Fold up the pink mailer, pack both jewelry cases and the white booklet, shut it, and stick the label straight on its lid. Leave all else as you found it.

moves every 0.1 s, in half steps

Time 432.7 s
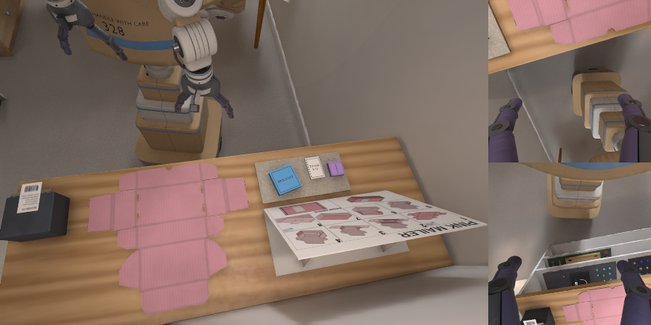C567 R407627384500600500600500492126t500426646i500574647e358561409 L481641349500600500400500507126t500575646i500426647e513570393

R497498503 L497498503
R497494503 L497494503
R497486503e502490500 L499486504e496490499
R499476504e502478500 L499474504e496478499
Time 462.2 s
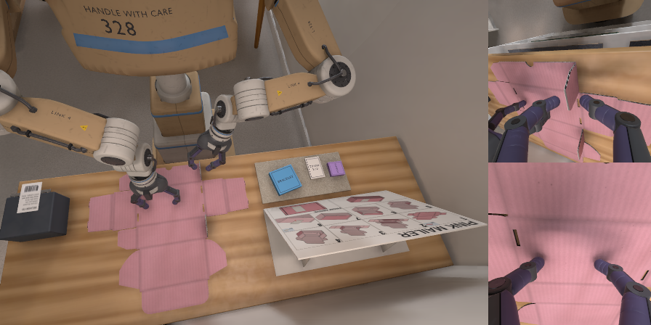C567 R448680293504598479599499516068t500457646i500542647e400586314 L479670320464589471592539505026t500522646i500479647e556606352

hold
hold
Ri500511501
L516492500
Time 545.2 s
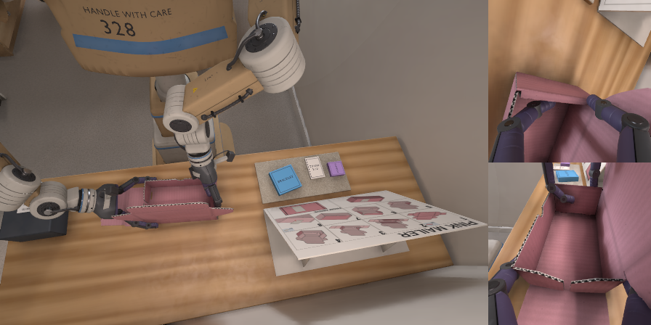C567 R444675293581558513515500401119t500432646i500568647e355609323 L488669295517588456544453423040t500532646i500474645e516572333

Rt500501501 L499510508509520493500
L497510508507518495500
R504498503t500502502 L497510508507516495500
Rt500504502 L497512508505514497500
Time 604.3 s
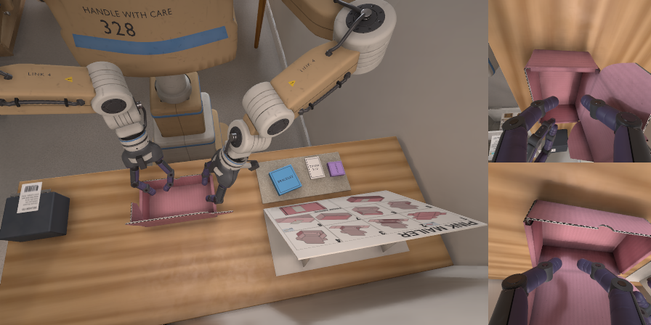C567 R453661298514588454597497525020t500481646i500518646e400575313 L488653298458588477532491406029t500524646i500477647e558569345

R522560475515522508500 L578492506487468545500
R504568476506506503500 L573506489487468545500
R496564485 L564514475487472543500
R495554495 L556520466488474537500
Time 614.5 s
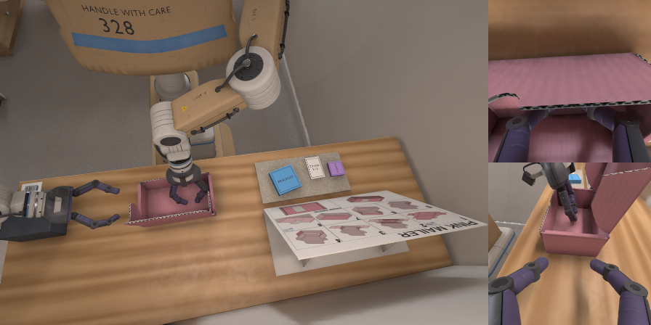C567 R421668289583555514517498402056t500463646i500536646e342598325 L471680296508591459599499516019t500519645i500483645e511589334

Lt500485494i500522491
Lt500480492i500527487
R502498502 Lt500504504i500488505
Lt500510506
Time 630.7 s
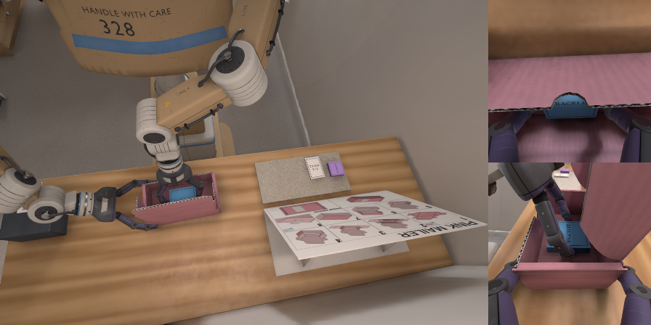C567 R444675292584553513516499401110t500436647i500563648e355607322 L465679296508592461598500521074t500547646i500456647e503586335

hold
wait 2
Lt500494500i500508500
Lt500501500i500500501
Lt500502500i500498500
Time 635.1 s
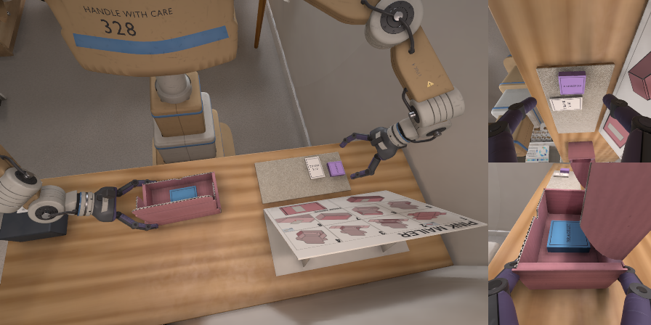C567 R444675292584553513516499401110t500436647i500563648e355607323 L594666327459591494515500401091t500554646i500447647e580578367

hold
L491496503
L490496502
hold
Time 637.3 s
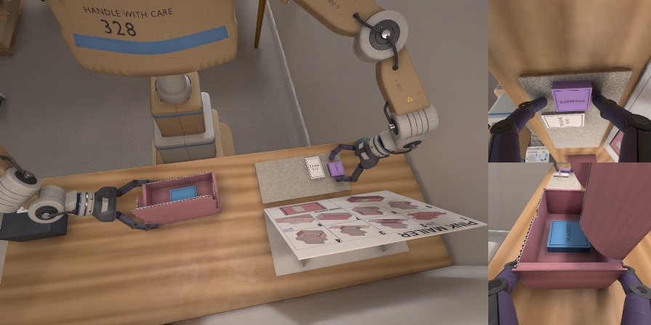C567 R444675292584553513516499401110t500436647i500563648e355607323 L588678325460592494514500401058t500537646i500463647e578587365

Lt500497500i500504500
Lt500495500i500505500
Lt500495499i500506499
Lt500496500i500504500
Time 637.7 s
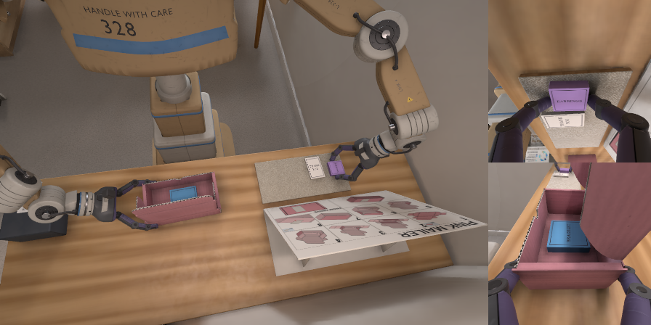C567 R444675292584553513516499401110t500436647i500563648e355607323 L588678325460592494514500401045t500531646i500469647e578587365

Li500505499
Lt500493499i500511498
Lt500489497i500517496
Lt500489497
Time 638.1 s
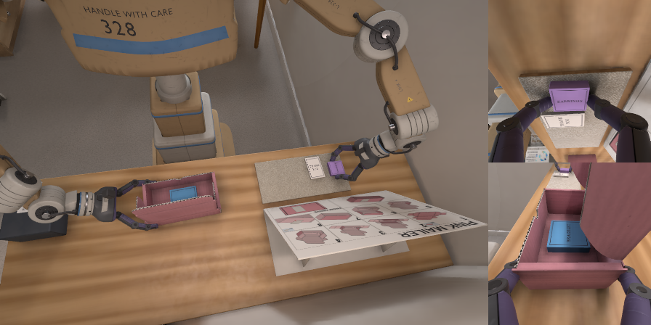C567 R444675292584553513516499401110t500436647i500563648e355607323 L588678325460592494514500401043t500530646i500471646e578587365

Lt500488497i500517496
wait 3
L496490501
L496478501
L490452502500498500500
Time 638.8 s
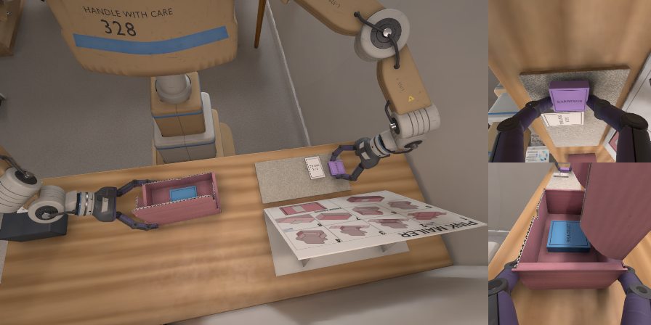C567 R444675292584553513516499401110t500436647i500563648e355607323 L588677325460592494514500401042t500530646i500471646e578585365

L477432505500494500500
L445442506502478500500
L416464505502462502500e543498592
L398472503500450500500e536514595
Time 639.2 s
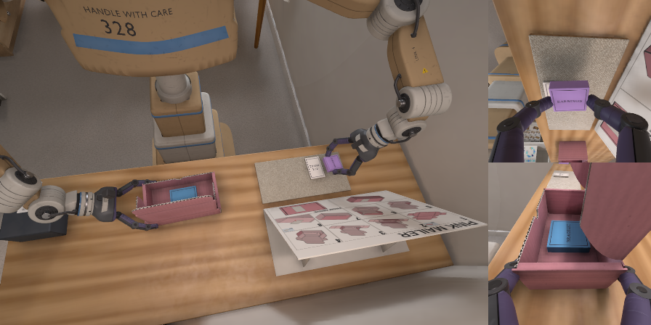C567 R444675292584553513516499401110t500436647i500563648e355607323 L578667325461592489529501404042t500530646i500471646e586579380

L383472498498442500500
L367472496498436502500
L361474499500434502500
L358476501500434502500
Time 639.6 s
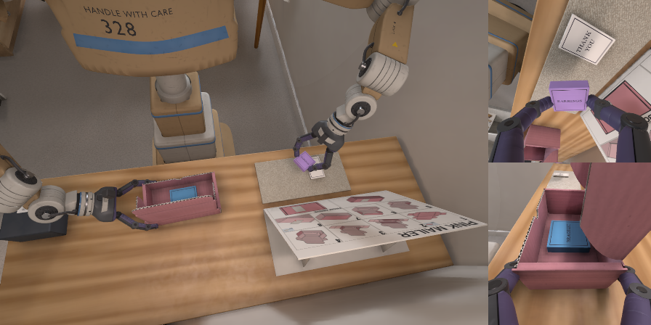C567 R444675292584553513516499401110t500436647i500563648e355607322 L553662323472592473568499426042t500530646i500471646e590581391

L365476500499438504500
L369478498499438504500e465504400
L373480499500440502500e440496361
L375480497500444502500e402474333
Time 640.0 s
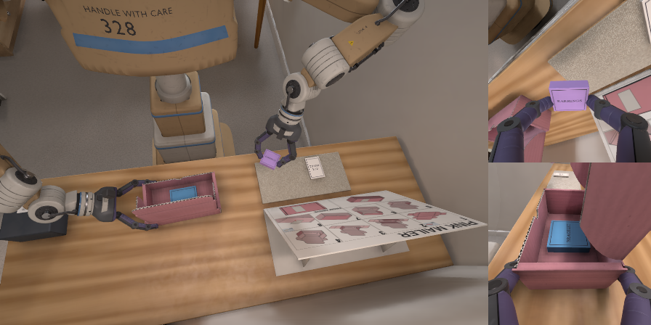C567 R444675292584553513516499401110t500436647i500563648e355607322 L526658322485592463593500462042t500530646i500471646e583582372

L370484488500448502500e352444320
Re505498497 L369490482500452500500e305418333
L370494480500454498500e278412375
L368496476500456500500e279420426
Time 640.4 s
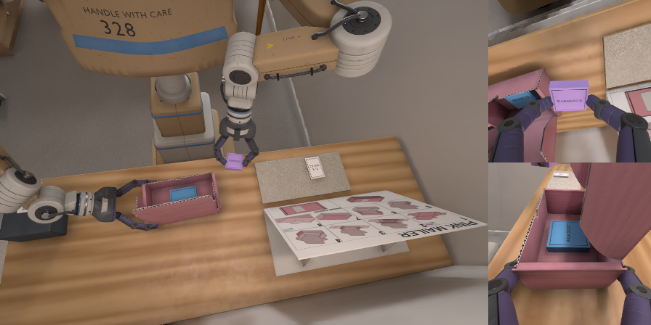C567 R444675292584553513516499401110t500436647i500563648e355607322 L500656318498591459600500496042t500530646i500471646e546567339

L366500473500458500500e293442466
L374500466500464500500e333480493
L387504448500480502500e382514502
L404510429
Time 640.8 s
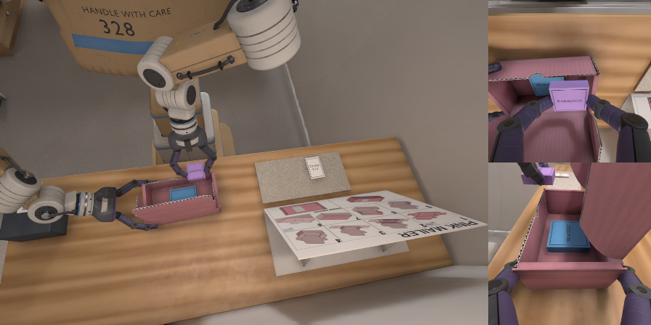C567 R444675292584553513516499401110t500436647i500563648e355607322 L473657309509591460598499521042t500530646i500471646e509561335

L440524428500500502500
L469536441e472556498
L489546468e495562495
Re504500499 L500550490e503558496
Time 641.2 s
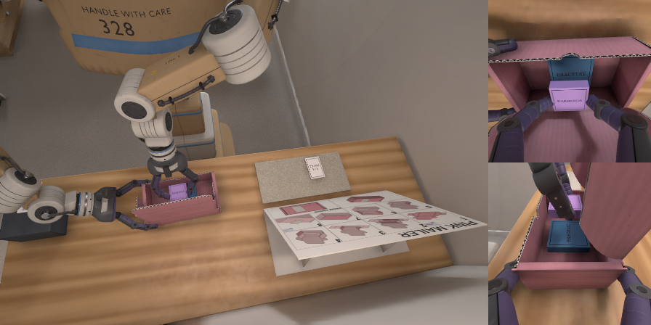C567 R444675292584553513516499401110t500436647i500563648e355607322 L465664297509591461598499522042t500530646i500471646e502571335

L502550500e504554499
L504542503e502548500
L503532505e504534501
L503522505e504524501
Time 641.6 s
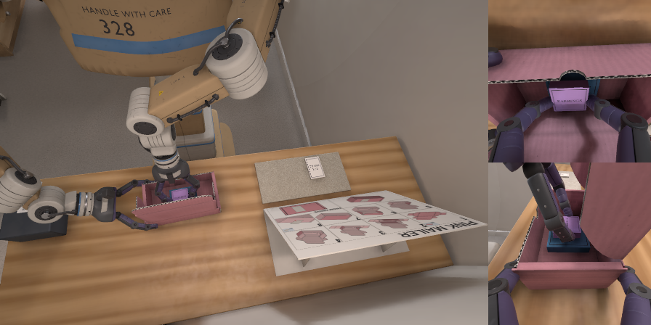C567 R444675292584553513516499401110t500436647i500563648e355607322 L465673296509591460598500521042t500530646i500471646e502580335

L504512503
L502506502
L502500502
hold
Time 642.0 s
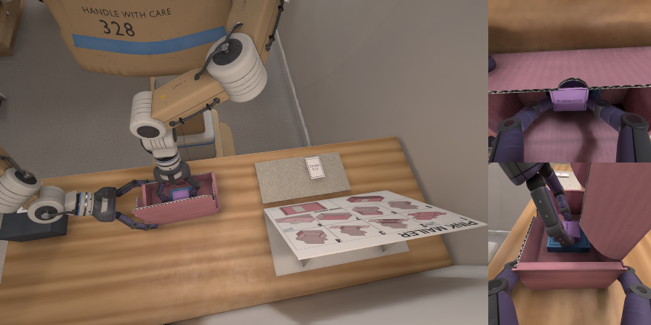C567 R444675292584553513516499401110t500436647i500563648e355607322 L465675296509591460598500521042t500530646i500471646e502582335

hold
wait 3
L506498503
L508498503
hold
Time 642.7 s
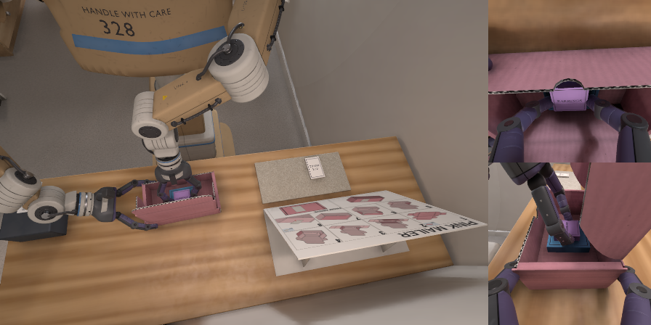C567 R444675292584553513516499401110t500436647i500563648e355607322 L466675296509591460598500521042t500530646i500471646e503582335

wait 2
Lt500491499i500514497
Lt500502502i500500502
Lt500524505i500478505
Lt500536502i500460501
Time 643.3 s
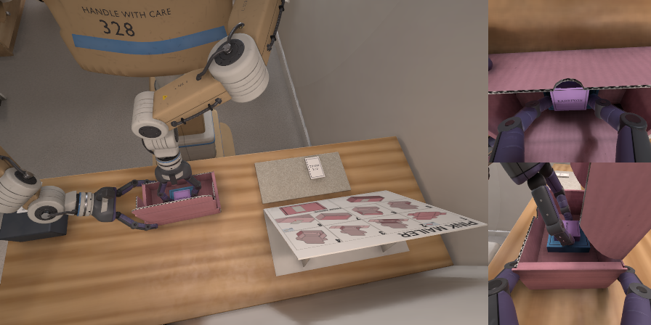C567 R444675292584553513516499401110t500436647i500563648e355607322 L465675296509591460598500521052t500537649i500467649e503582335

Lt500536498
Li500474496
Lt500510497i500488497
Lt500505498i500494498
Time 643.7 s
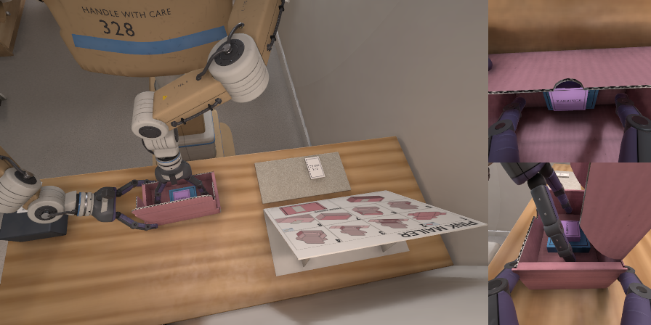C567 R444675292584553513516499401110t500436647i500563648e355607322 L465675296509591460598500521126t500572647i500429648e503582335

Lt500504499
hold
L503480507t500487500i500511500
L504448515
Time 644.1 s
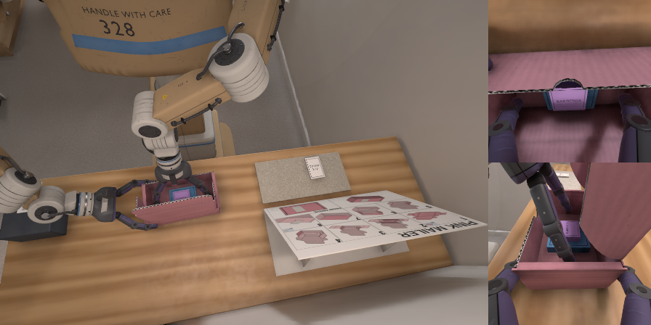C567 R444675292584553513516499401110t500436647i500563648e355607322 L465674297509591460598500521126t500573647i500429647e503581335

L518422531i500510499
L539416550t500493499i500509499e535422495
L568432561t500494500i500510500e549410499
Rt500521502i500467502 L596462559t500494500i500511500e562422503
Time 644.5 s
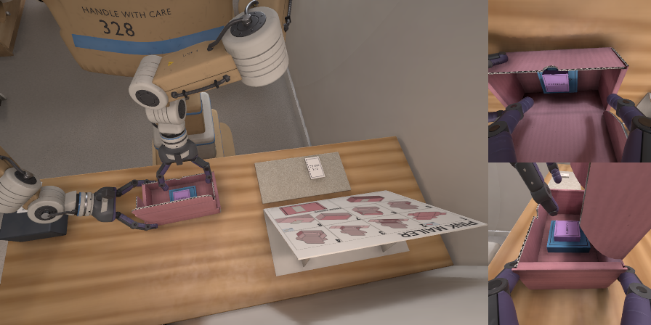C567 R444675292584553513516499401110t500436647i500563648e355607322 L472659305508591459598501521098t500558646i500444647e511567334

L615484554t500494500i500512500e576440508
L619492553t500493500i500511497
L622496549t500493500i500511492
L621502541t500493500i500506495
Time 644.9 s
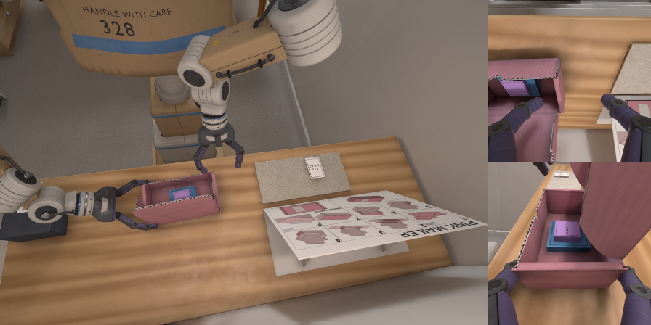C567 R444675292584553513516499401110t500437647i500563648e355607322 L496657316508591459598501521075t500550646i500458644e529558336

L626510535t500492497i500504494
L625516531502500498500t500492494
L623518529t500494494i500501500e657546575
L623518527t500499502i500505498e658554603
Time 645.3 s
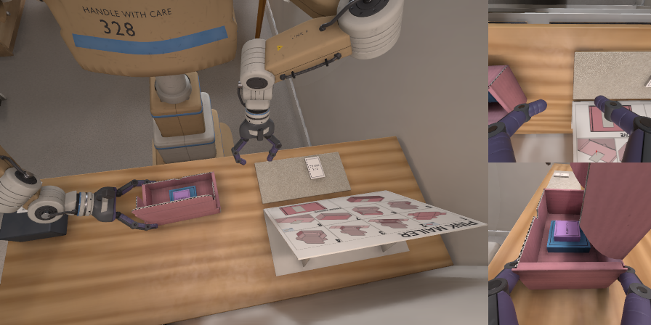C567 R444675292584553513516499401110t500437647i500563648e355607322 L522660322508591460598500520061t500540641i500462639e559563347

L624518525500502500500t500501502i500500499e650558630
L621518527t500498498i500501500e627548651
L619516526t500494497i500504500e594534652
L621518527t500499496i500499500
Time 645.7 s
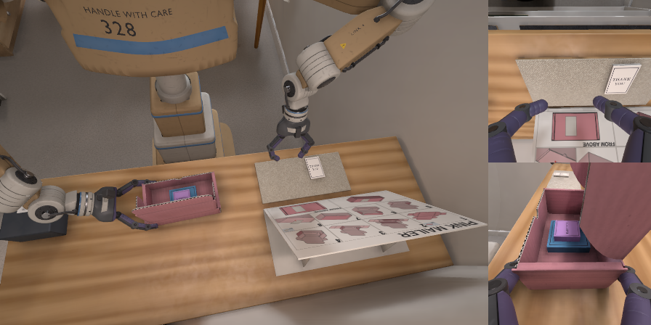C567 R444675292584553513516499401110t500437647i500563648e355607322 L548664328507592461598501520056t500538641i500465638e585573377

L614514523498502498500t500500499i500501499
L594512520t500497499i500505498
L563508514t500501499i500497500
L527502506t500501498
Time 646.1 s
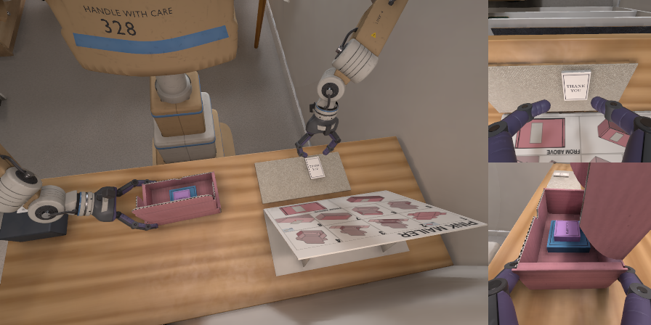C567 R444675292584553513516499401110t500437647i500563648e355607322 L568668332508591460598500519052t500536639i500468637e591577399

Li500495501
hold
hold
hold
L496496501
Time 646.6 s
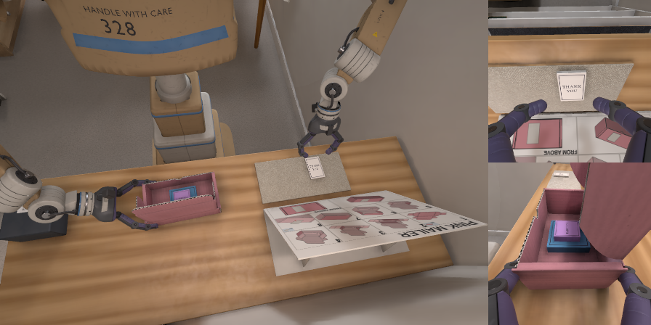C567 R444675292584553513516499401110t500437647i500563648e355607322 L569668332508591460598500519058t500538637i500463638e591577400

L494496499
L494496499
hold
hold
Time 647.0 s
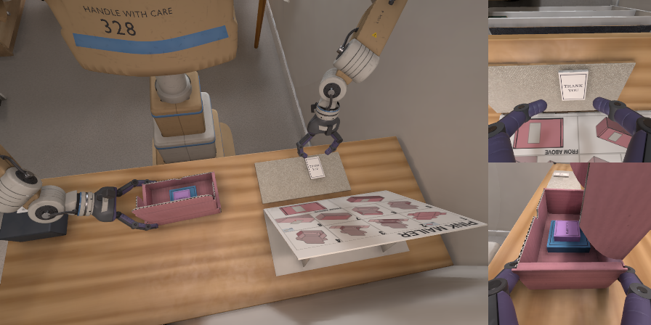C567 R444675292584553513516499401110t500437647i500563648e355607322 L568668331508591460598500519058t500538637i500463638e591577399

L505510495
L512526486
L511536481
L505538481
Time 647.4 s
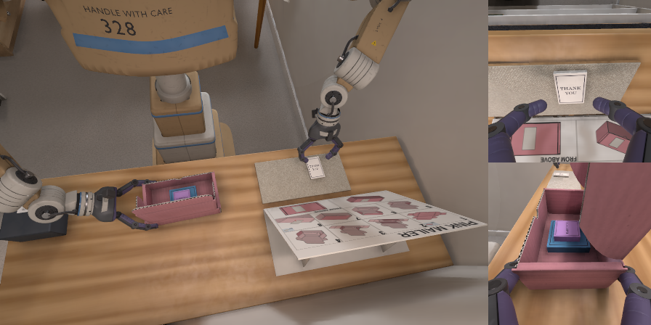C567 R444675292584553513516499401110t500437647i500563648e355607322 L570673329508591460598500519058t500538637i500463638e590578396

L500536486e495522477
L499530494e498518486
L500522500
L500514500
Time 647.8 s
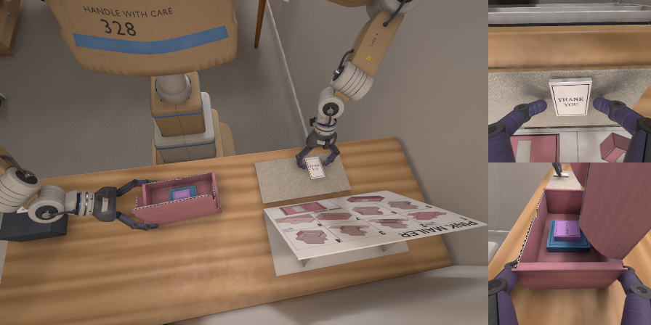C567 R444675292584553513516499401110t500436647i500563648e355607322 L570680326508591460598500519058t500538637i500463638e590581392

hold
hold
L498502502t500497498i500505493
L498506500t500494493
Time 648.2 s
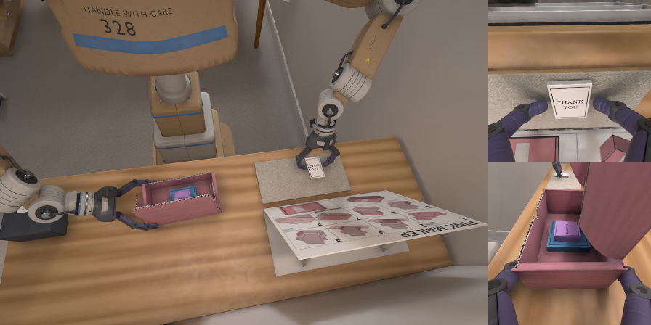C567 R444675292584553513516499401110t500436647i500563648e355607322 L571681326508591460598499519054t500537636i500466634e590582392

L498506500i500505494
L498506500t500497496i500504498
L498502500500500502500i500504500
Lt500499500i500501500
